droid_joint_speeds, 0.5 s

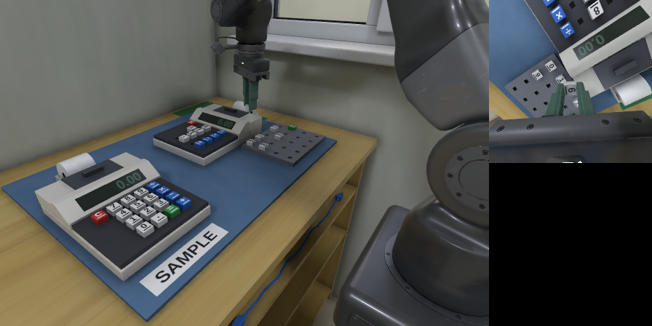R joints 14 42 77 0 61 -79, 572 -194 123, 0 0 -100, 91 -42 0, 19. Torso joints 414. Base. Camera 113 409 377, 54 -68 -50, -78 -62 1

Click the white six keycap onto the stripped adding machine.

[-0.25, 0.05, -0.14, 0.00, 0.09, 1.54, 1.00, 0.000, 0.000, 0.000, 0.000]
